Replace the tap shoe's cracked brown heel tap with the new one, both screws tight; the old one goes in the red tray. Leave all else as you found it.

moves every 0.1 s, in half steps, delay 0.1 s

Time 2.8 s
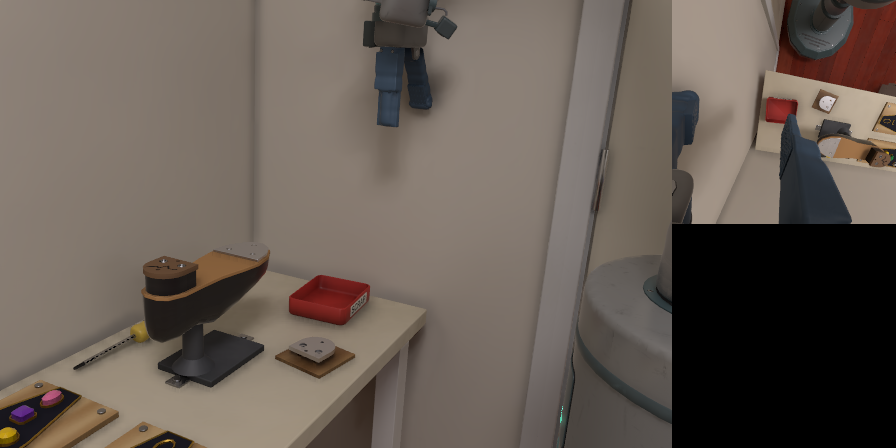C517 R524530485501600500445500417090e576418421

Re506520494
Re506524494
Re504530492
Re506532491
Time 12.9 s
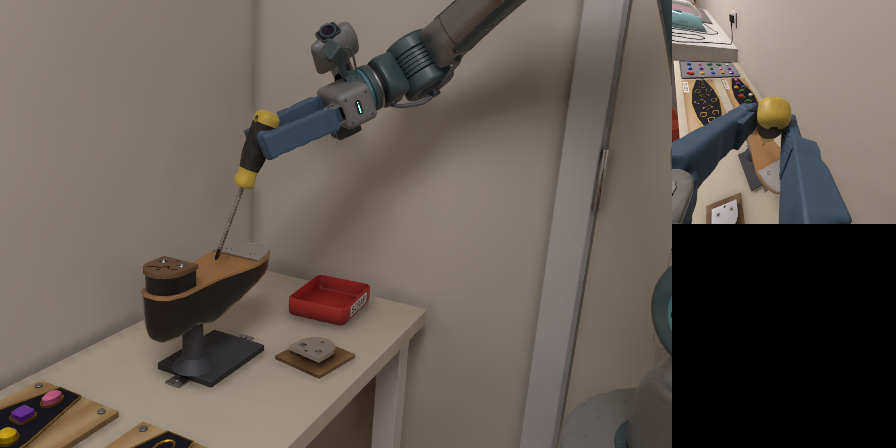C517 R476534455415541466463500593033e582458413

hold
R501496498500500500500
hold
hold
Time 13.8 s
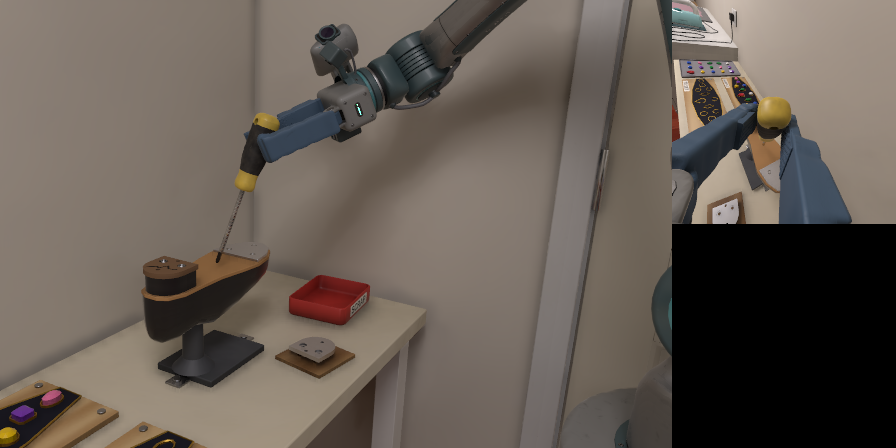C517 R476536454415541466463500593033e582458413

R503510499
R503510499
R501496498
R499496497
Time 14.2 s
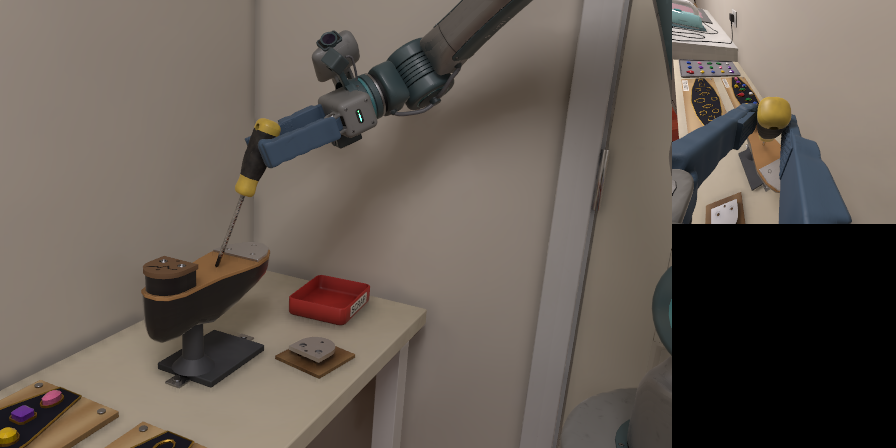C517 R477537455415540466463500593033e581458414

hold
hold
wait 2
R501502498501500496500
R503504499503500493500
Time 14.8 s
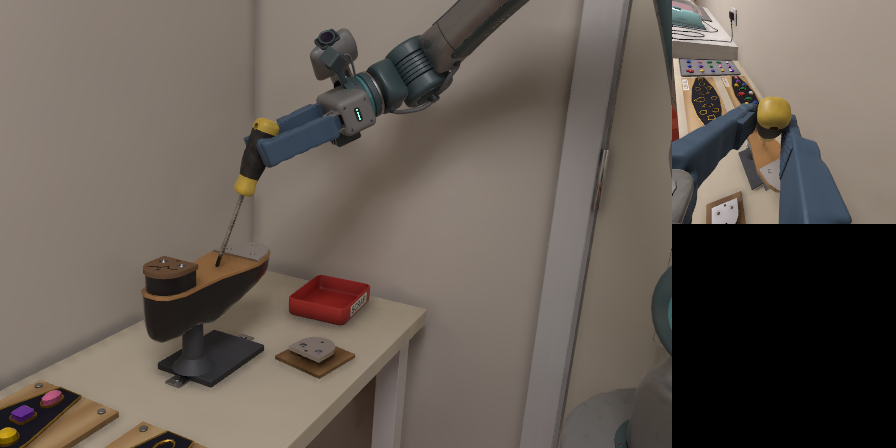C517 R476537454415541466463500593032e581458413

R503506497507500483500
R501508496510500474500
R501508496513500467500
R503508499515502463500
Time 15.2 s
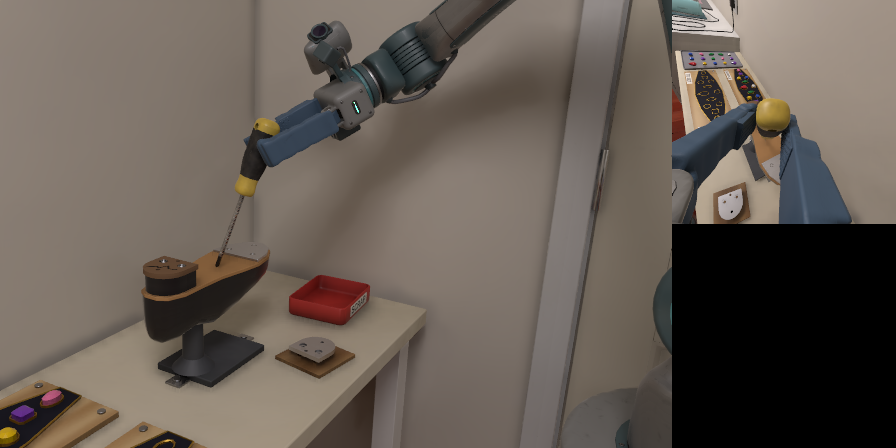C517 R477537454420551467462501593033e582457412

R501506498517502464500
R503500497517500464500
R504498500514500465500
R504500500514502465500
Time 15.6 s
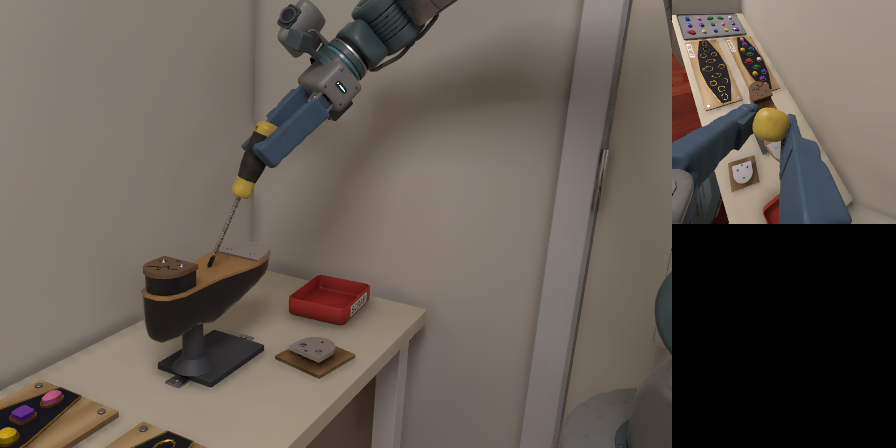C517 R477538454436573474462500593031e581457408

R504502500515502463500
R504504500515500463500
R506504500515500463500
R506504500513500467500
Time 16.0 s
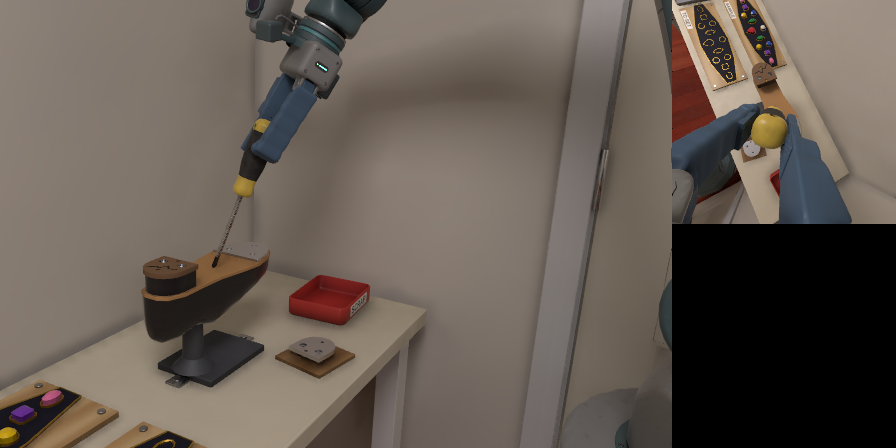C517 R477538455459589483463501593031e576458408

R504502500512500475500
R504502500509500482500
hold
hold
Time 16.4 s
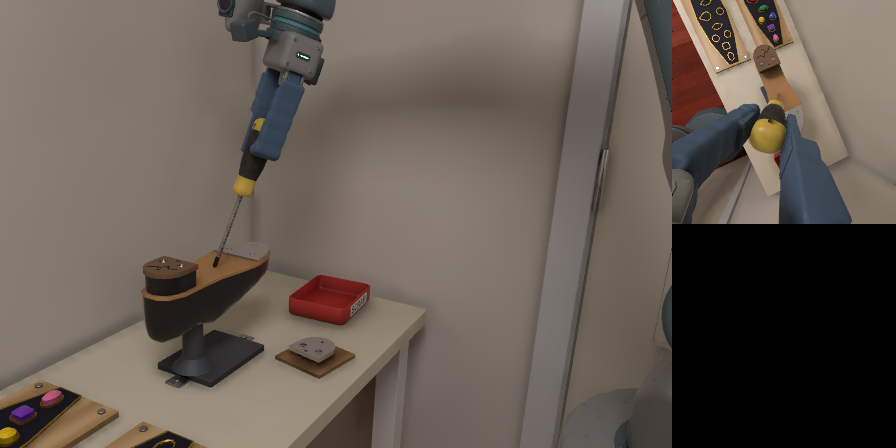C517 R478538455472595489463500593031e573459408

hold
R503496499
R503486497
R497468489501500498500
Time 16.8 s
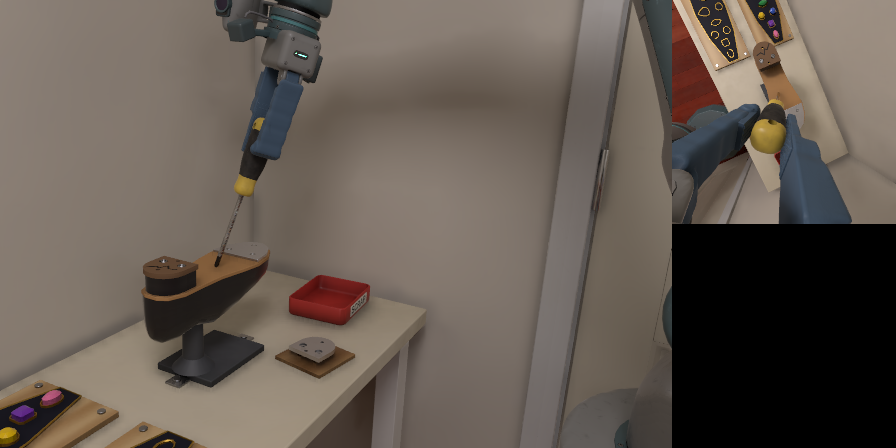C517 R478538455474596490463500593031e572459408

R488452477499506496500
R467448454502522482500
R448450431505540468500
R437464416508550459500
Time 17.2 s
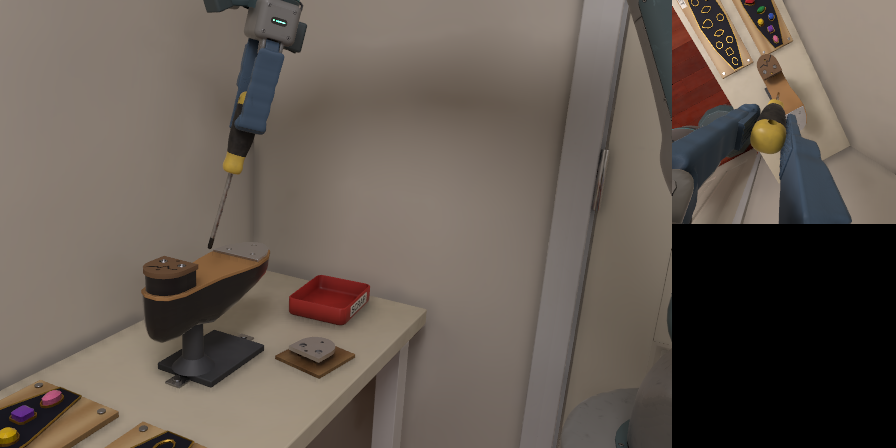C517 R473528448482598494474502596031e570460407

R425478431499550460500
R461498439504534474500
R481510467500514488500
R496508488498504498500
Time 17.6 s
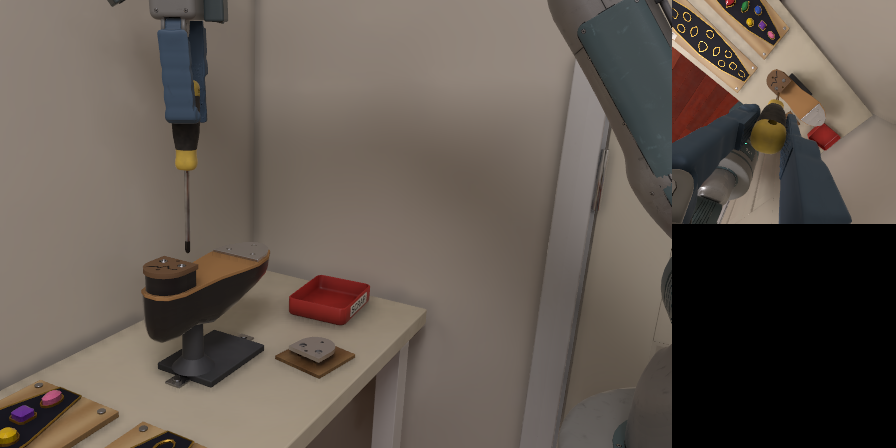C517 R462526434505600501503499600031e550468404

R500502496
R500500498
hold
hold
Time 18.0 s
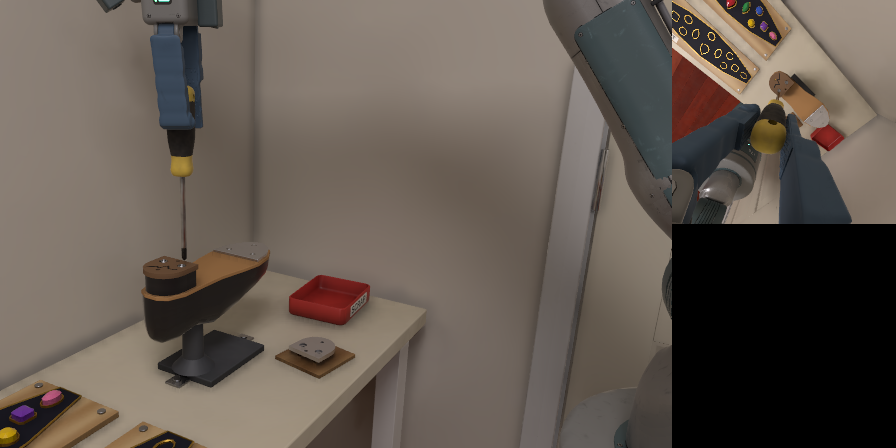C517 R461527432505600500504499600031e548469404

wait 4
R504498502
hold
hold
R504496500
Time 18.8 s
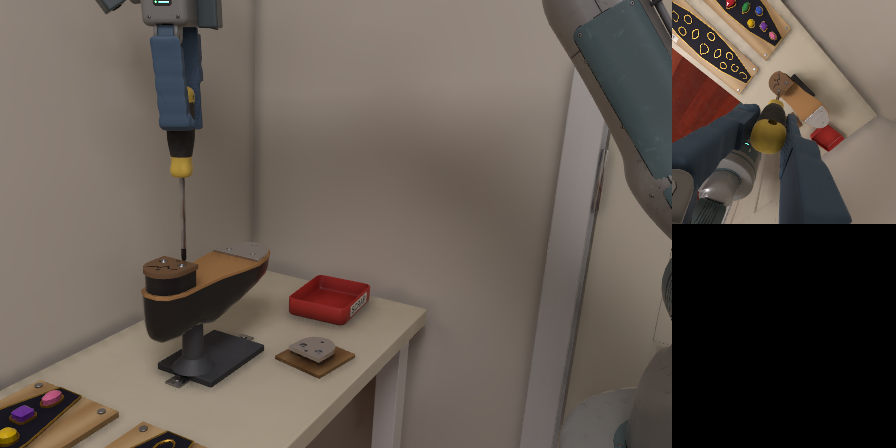C517 R461527433505600500503499600031e548469404

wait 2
R500500500
R498502498
R498500498
R500498498
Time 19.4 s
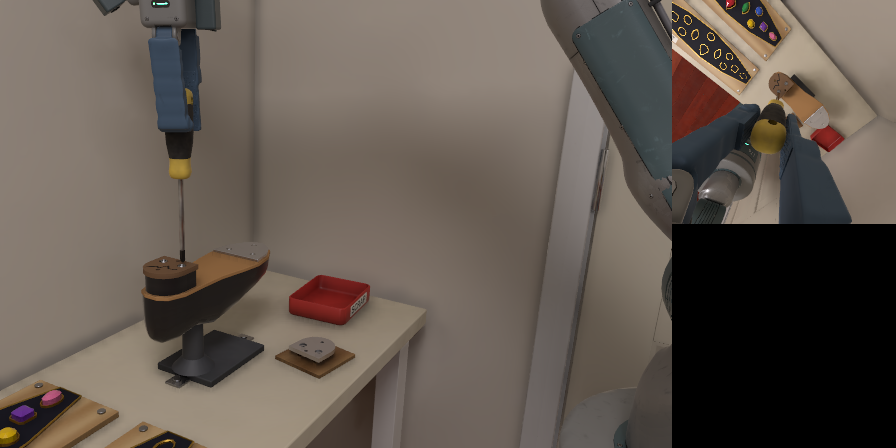C517 R460527432505600500503499600031e548470404

R502500500
R504504500
R504506500
R502506498500494500500
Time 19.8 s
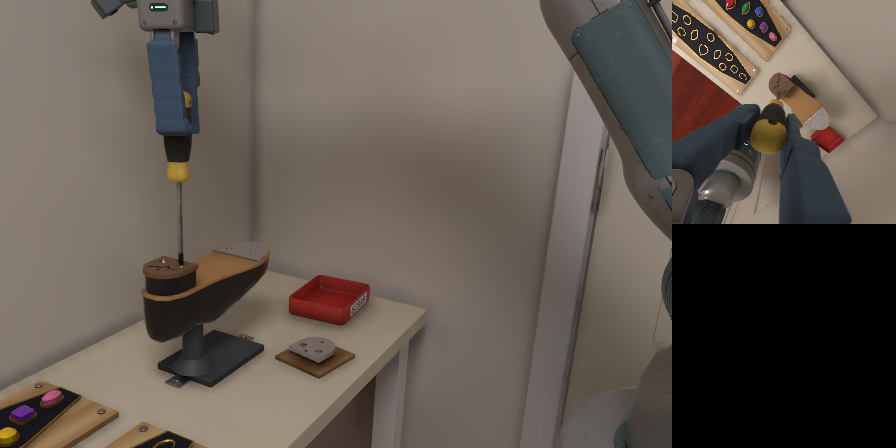C517 R460528432505600500503499600031e548470404

R494504498502452500500
R488504496502406500500
R487504494500384500500
R488504493500380500500
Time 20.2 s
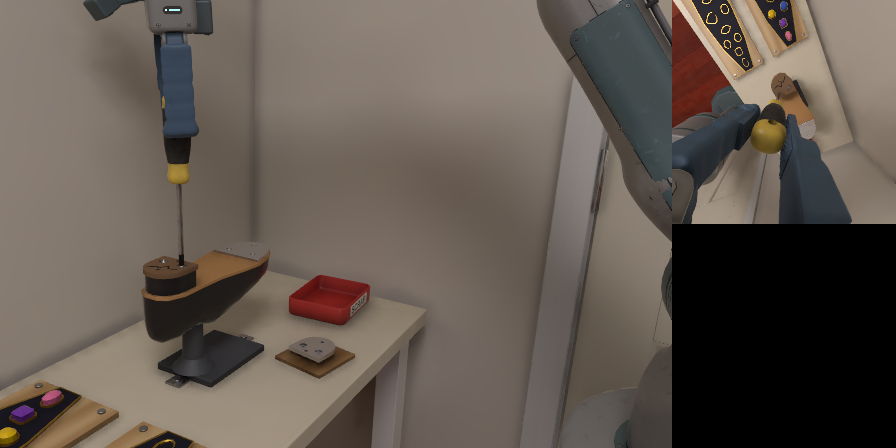C517 R458529432505600504450499586031e546470403

R492504490498378499500
R493504487499378499500
R498504485500380500500
R501502485500380500500
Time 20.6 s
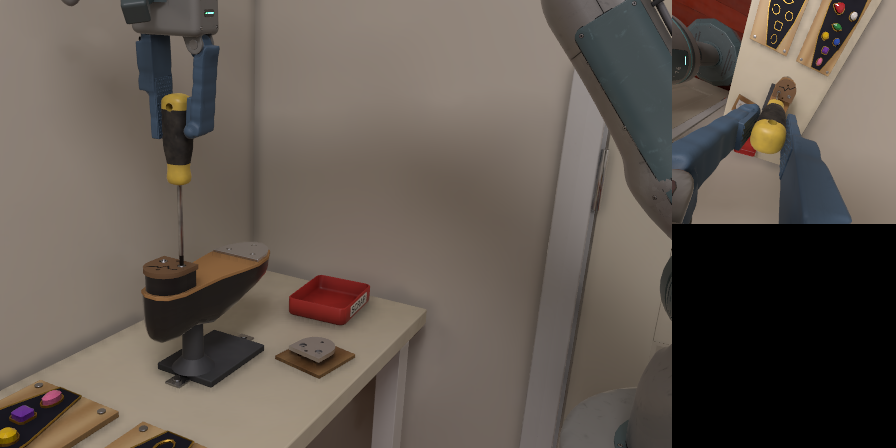C517 R456529429501600507403499526031e547470402

R505502485498378498500
R508502487498380498500
R511502487501380498500
R515502488501380498500
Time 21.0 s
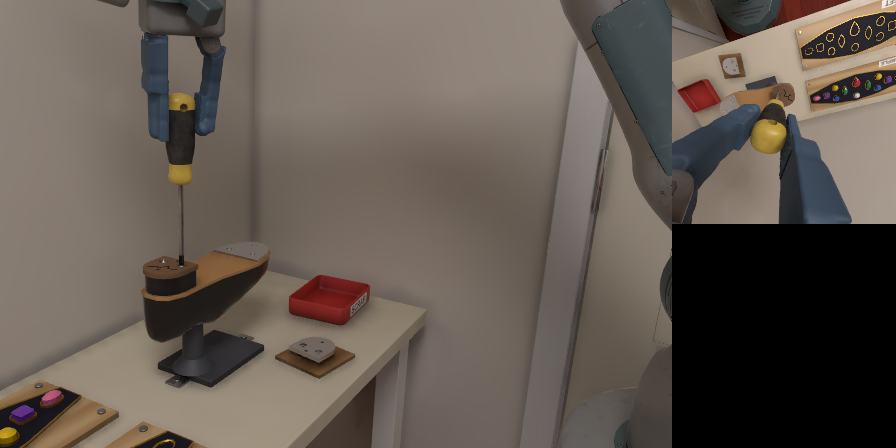C517 R456529426495600505419499441031e551467400

R516502493500380497500
R517502497501380497500
R518502498501380497500
R518502502504380498500
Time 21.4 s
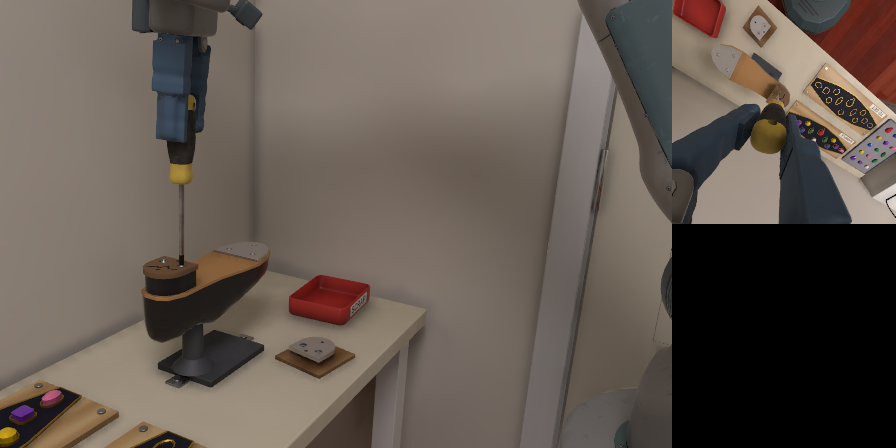C517 R459529425494600499494499400031e555465400

R518502506502380498500
R516502509503378499500
R514502511503378499500
R513502512503380500500
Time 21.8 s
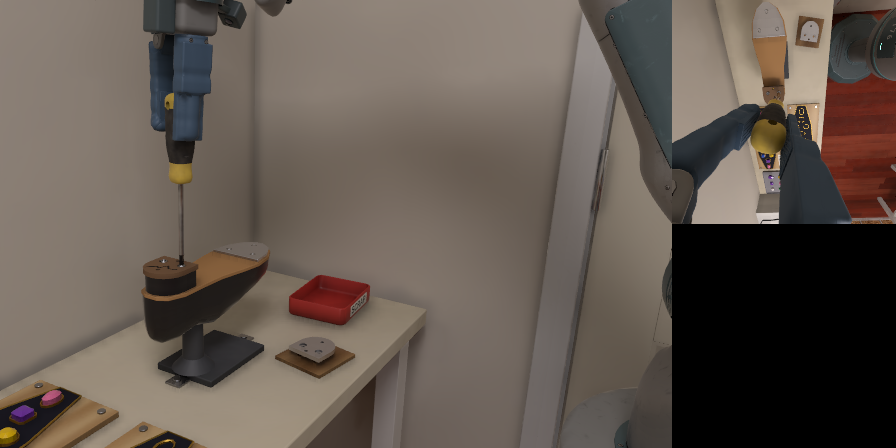C517 R462529426497600495574499433031e556465401

R510500515503380501500
R506500515503380501500
R501500516504380501500
R499500516504380502500
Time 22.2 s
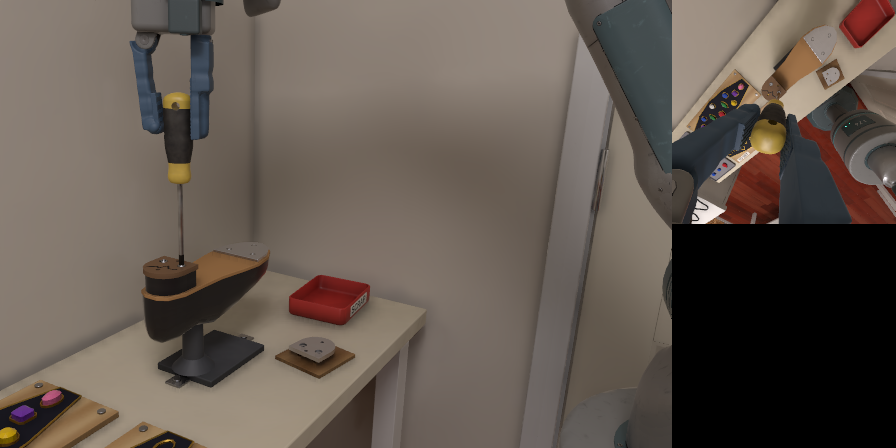C517 R463529429502600494599499515031e553466403

R496500513501380502500
R495500513502388501500
R498500509502428501500
R502500503
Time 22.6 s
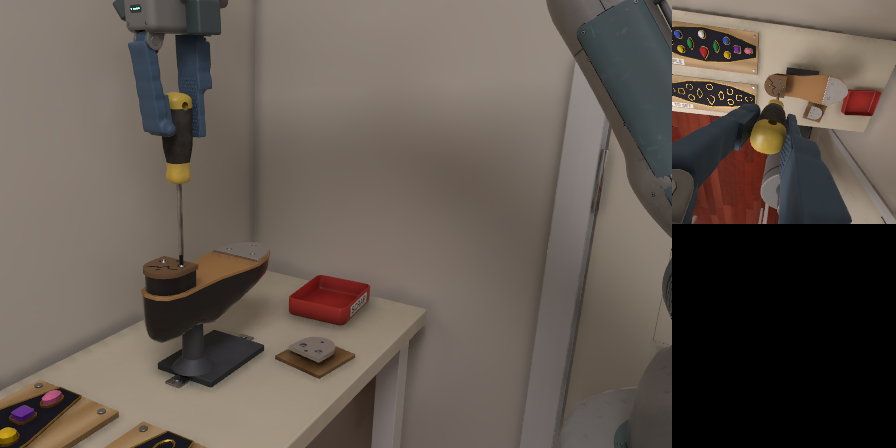C517 R462529431506600497556499583031e549469404

R504500500501496502500
R503500501
hold
R503494501500504500500
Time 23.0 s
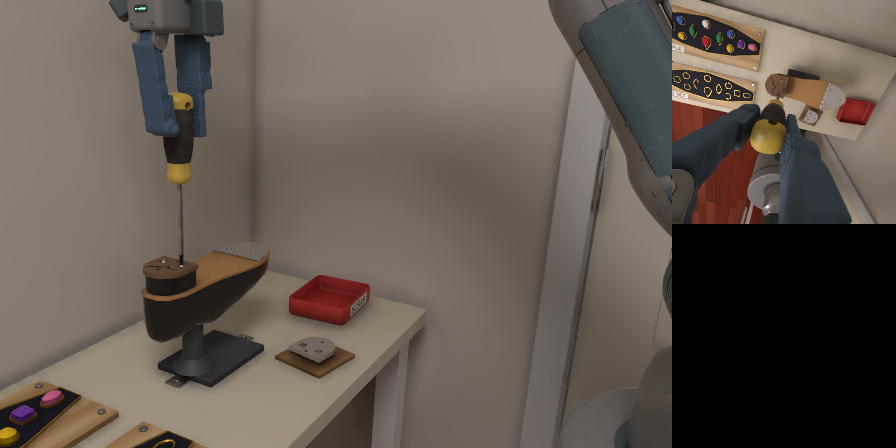C517 R462529432505600498552499586031e550469404

R504486500500514500500
R509486495500550500500
R511492491500590500500
R510496487500612500500
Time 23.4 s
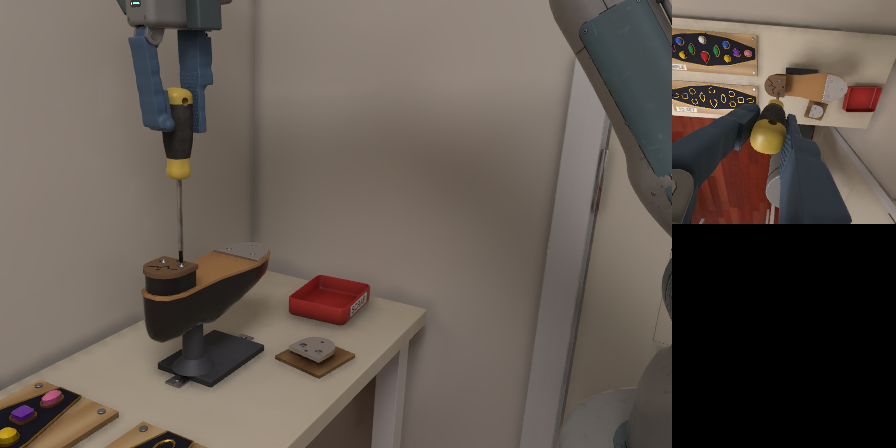C517 R463527431504600496572499569031e550468404

R507496485500618500500
R504496482500620500500
R502496484498620500500
R498498484498620500500
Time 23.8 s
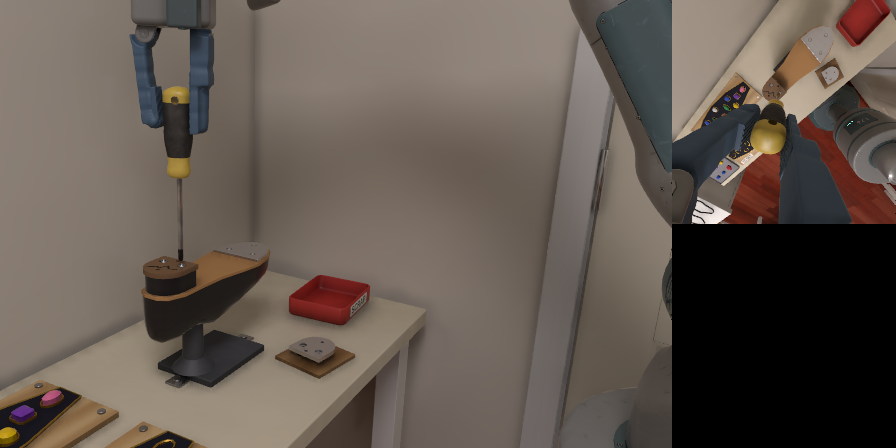C517 R463527428500600495599500489031e554466403

R493498487498620500500
R492496488498620501500
R489496493498620501500
R488496496497620500500
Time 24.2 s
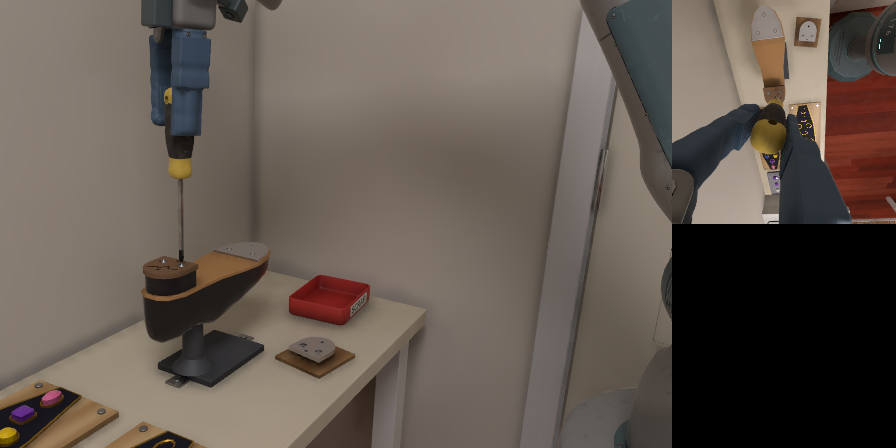C517 R461527425495600497554500416031e556464401

R486498498497620501500
R485498501498620500500
R488498506500620500500
R490496510500620502500
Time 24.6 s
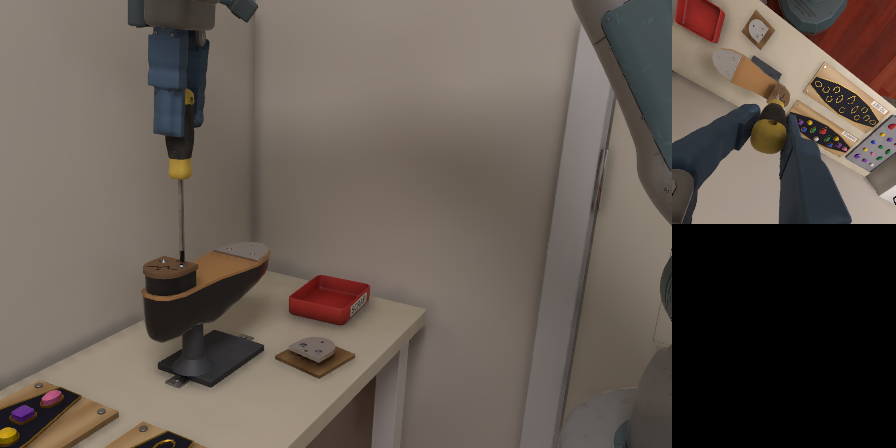C517 R458527425495600501468500405031e554465400

R494496511499620503500
R495496514500620503500
R497498516499620502500
R500498516499620502500
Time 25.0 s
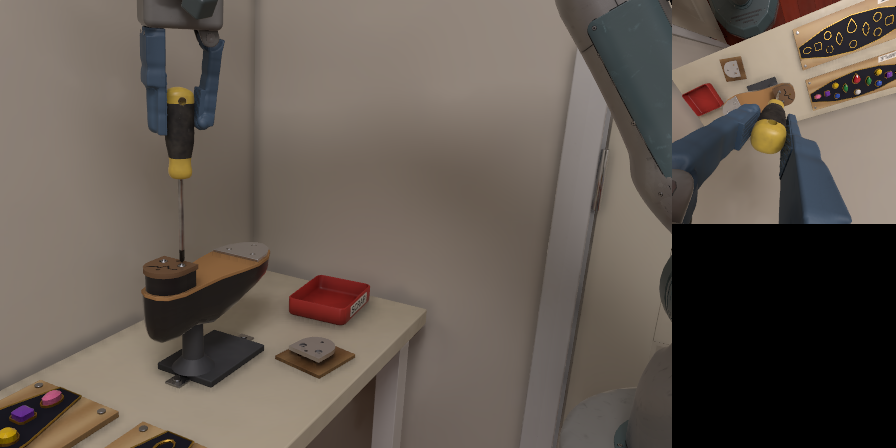C517 R456527427498600505406500465031e550467400

R506498516500620500500
R509496515502614500500
R510496512502600502500
R510496509501566502500
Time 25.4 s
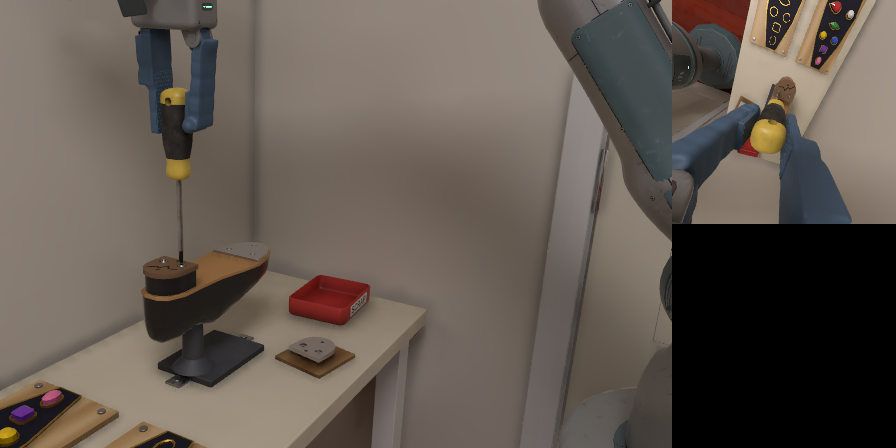C517 R456527430503600506412500548031e547470402

R508496505500534500500
R504498502500514500500
R503498500500506500500
hold
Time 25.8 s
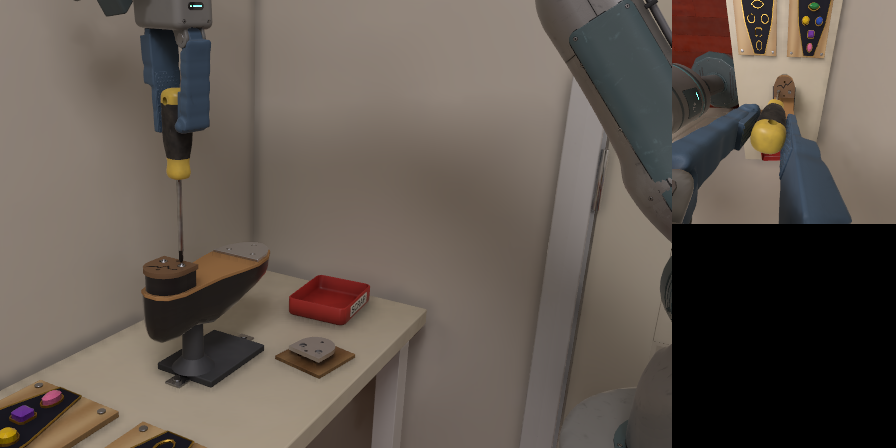C517 R457527431504600505427499568031e546470403

hold
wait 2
R503496497
R503500497
R503504500
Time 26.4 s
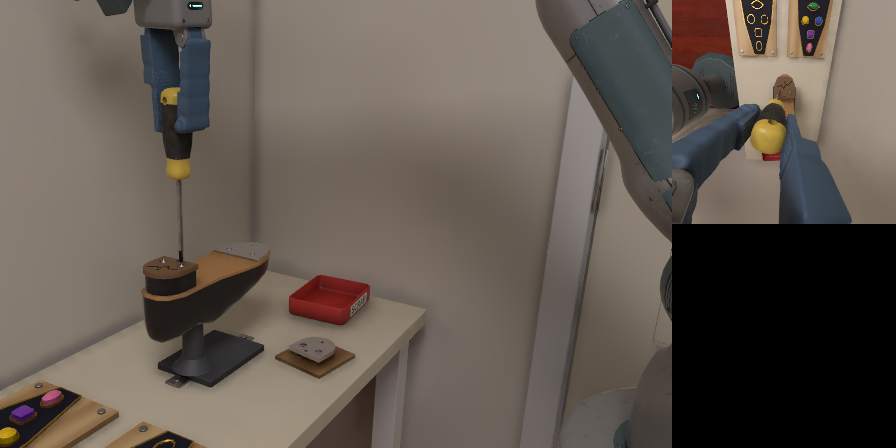C517 R457527431504600505427499568031e546470403

R503506500
R503506500500492500500
R499504493500452500500
R497502487500406500500
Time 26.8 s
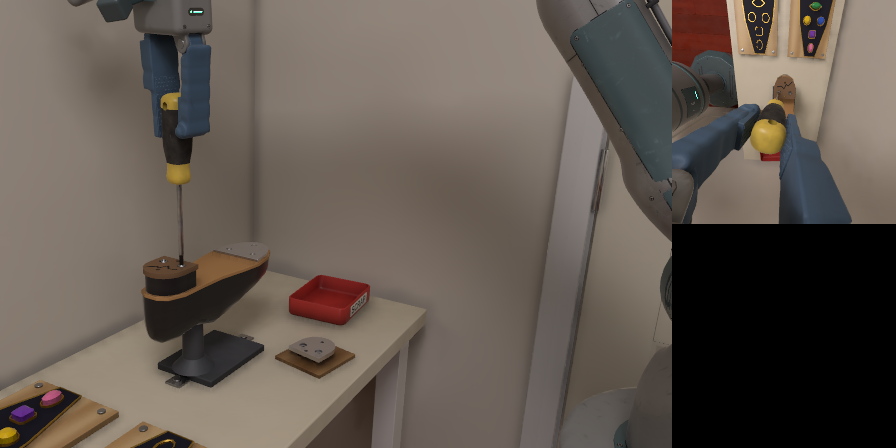C517 R457529431503600506423499563031e546470403

R498502485500382500500
R501502485499378498500
R503502486500380498500
R506502487500380498500
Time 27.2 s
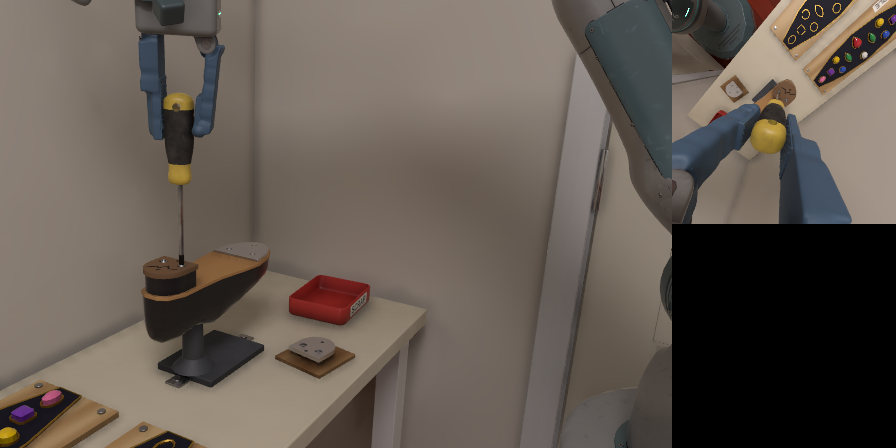C517 R456529428498600507401499484031e549468401

R510502489499378497500
R513502489499378497500
R515502492501378499500
R517502493502378499500
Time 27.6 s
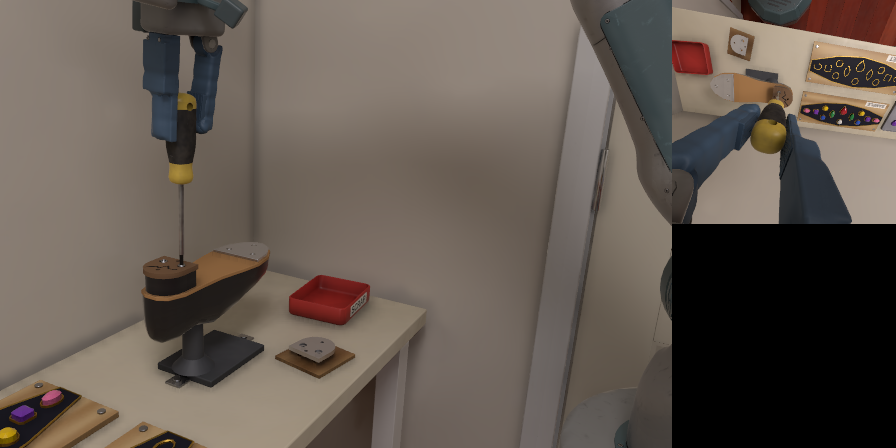C517 R458529425494600503450499413031e553466400

R516502498502378499500
R516502501502378498500
R516502505500378498500
R517502507502378501500
